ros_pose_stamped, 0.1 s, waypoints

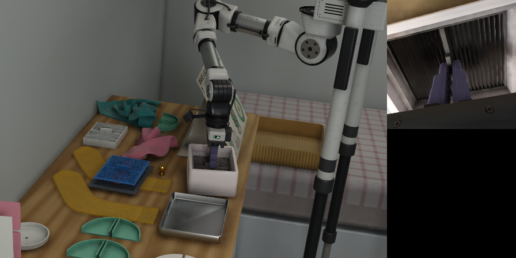R 426 288 62, 0 1 -100, 44 -90 -1, 5. Base. Camera -194 1901 870, 36 -85 -38, -90 -42 8
pose: {position: {x: 0.4255, y: 0.2883, z: 0.0623}, orientation: {x: -0.975, y: -0.224, z: -0.001, w: 0.003}}
gripper: {position: 0.0052}
base: {forward: 0.0000, left: 0.0000, turn_left: 0.000}

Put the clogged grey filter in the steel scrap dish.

pose: {position: {x: 0.4255, y: 0.2883, z: 0.0923}, orientation: {x: -0.975, y: -0.224, z: -0.001, w: 0.003}}
gripper: {position: 0.0000}
base: {forward: 0.0001, left: -0.0001, turn_left: -0.001}
